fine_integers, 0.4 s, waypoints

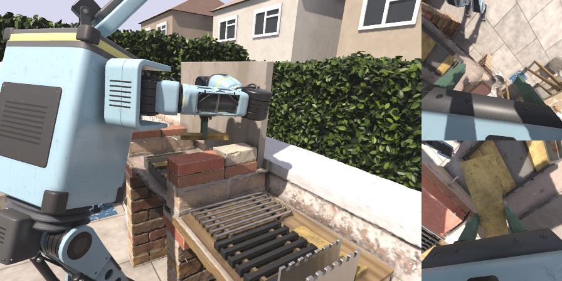R 448 -241 245, 5 3 -100, 84 54 6, 56. L 342 308 400, 0 0 -100, 0 100 0, 110. Base. Camera -538 -707 506, 89 39 -26, 41 -91 5
44758,-24122,24529,14843,27348,848,5564,34226,30809,40043,34,-31402,-2,11000,0,0,0

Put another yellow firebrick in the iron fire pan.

48615,-11960,16954,11423,28955,969,4583,34183,30808,40009,33,-31396,12,11000,-1,-4,0
